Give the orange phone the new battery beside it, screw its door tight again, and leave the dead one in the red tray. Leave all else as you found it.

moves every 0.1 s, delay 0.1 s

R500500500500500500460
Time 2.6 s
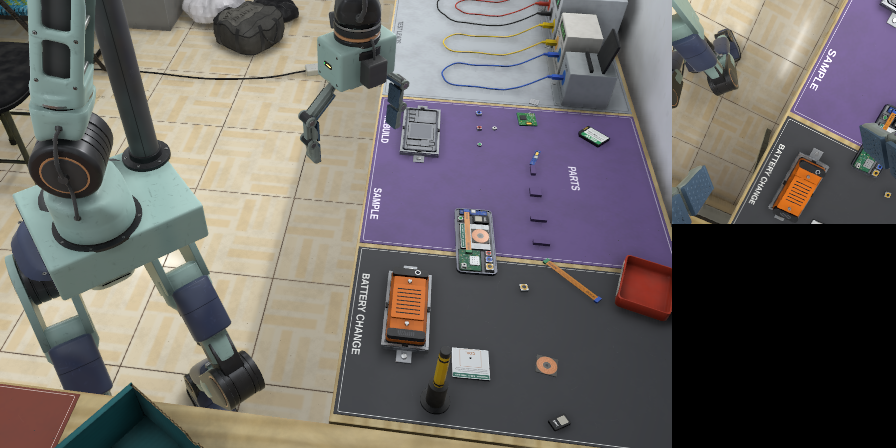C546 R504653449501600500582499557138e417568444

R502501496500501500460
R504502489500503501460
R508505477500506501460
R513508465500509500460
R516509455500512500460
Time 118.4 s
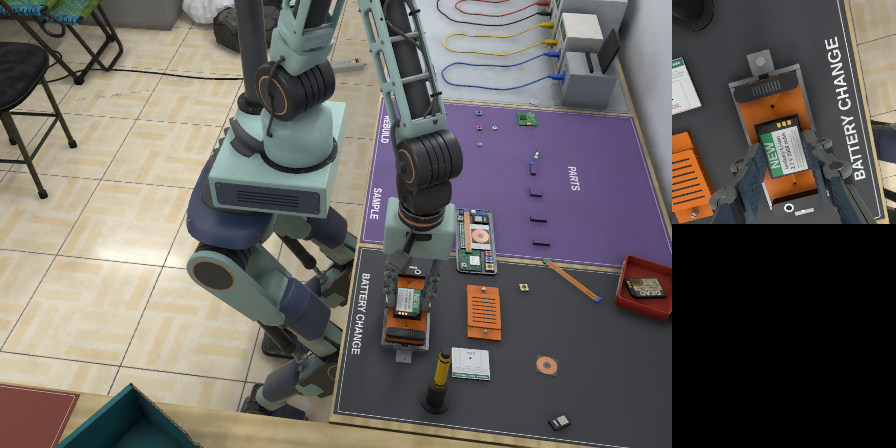C546 R526699408500600500401500513039e498571468

hold
hold
hold
R500499500
R501492500
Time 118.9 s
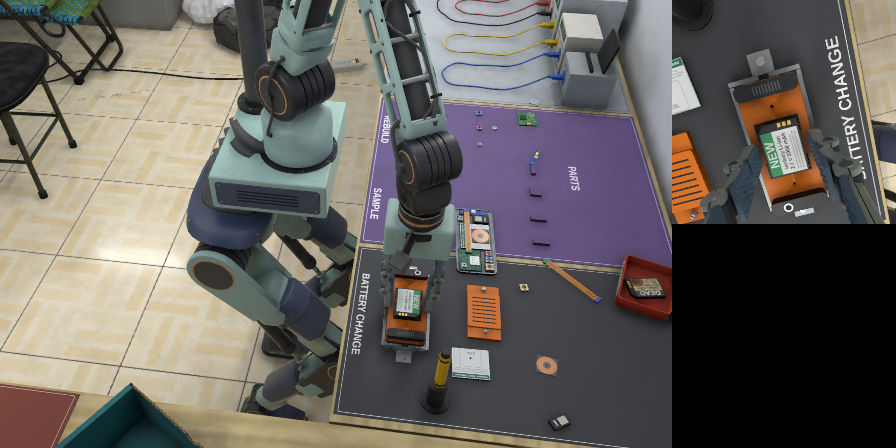C546 R526700408500600500401500513050e498571468

R504483500500500500516
R517474500
R531471500
R545481499500499500500
R553495498e527509493
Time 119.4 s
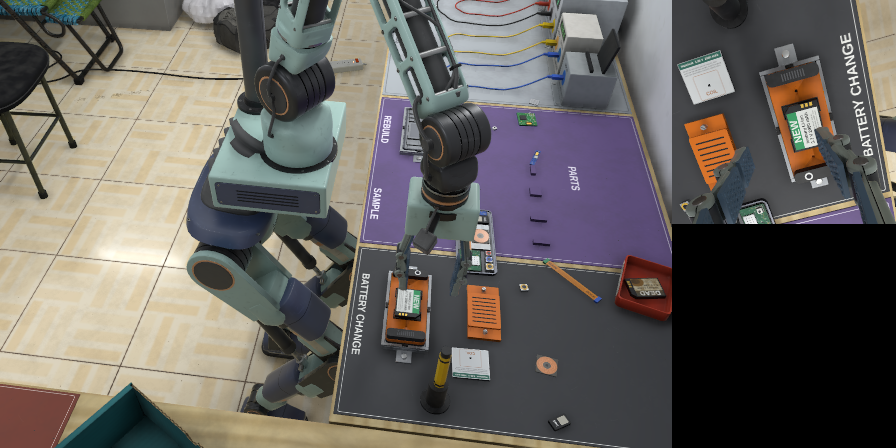C546 R536688408500600500401500513066e497570471

R553510499
R544520500
R526522499
R510520499
R501512500
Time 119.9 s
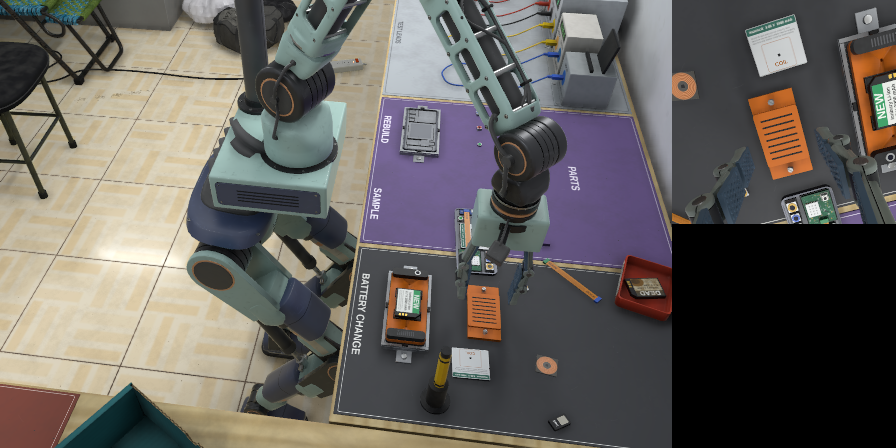C546 R557695408499600500401499512066e512576466

hold
hold
hold
R500505499
R500510500
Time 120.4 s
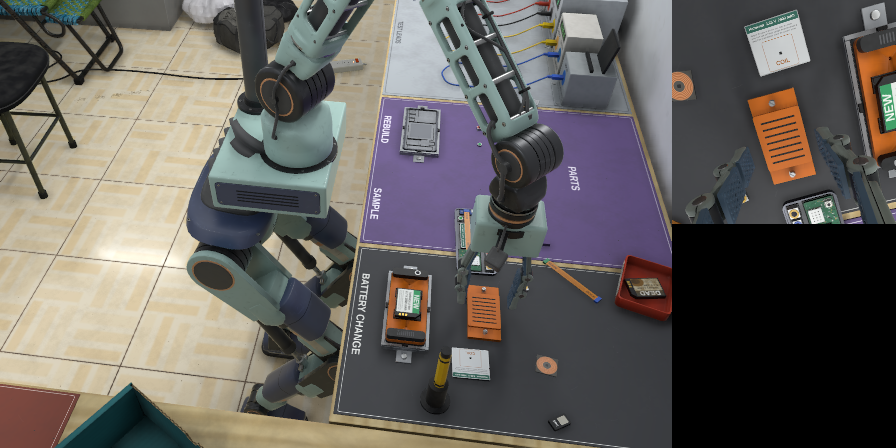C546 R557697408500600500401500512066e513577465

R500513500
R500513500
R500511500
R500508500
R500505500
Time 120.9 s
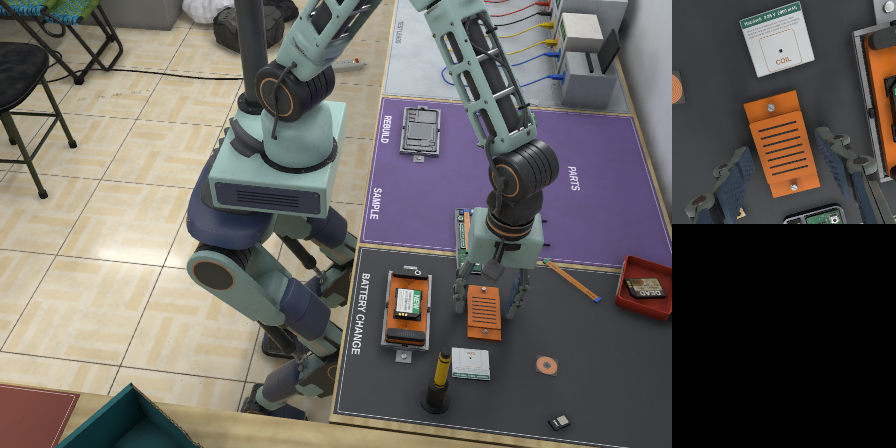C546 R557704408500600500401500513066e516579462

hold
hold
R500499500500500500479
hold
hold
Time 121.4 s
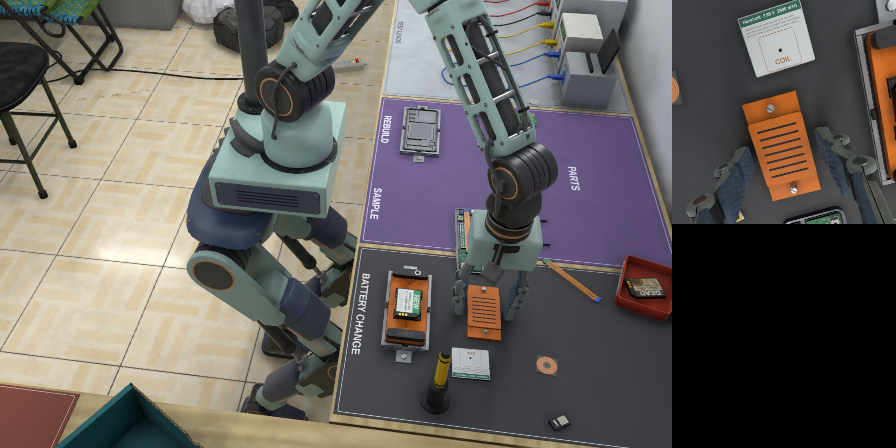C546 R557704408500600500401500513062e516579462

hold
hold
hold
hold
hold
R501493500
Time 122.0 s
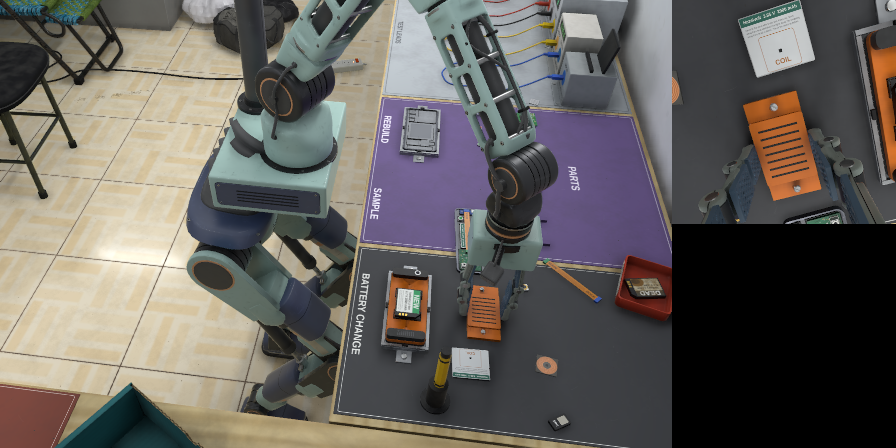C546 R557704408500600500401500513051e516579462

R500485500
R495472500
R487464500
R472468500
R459479500
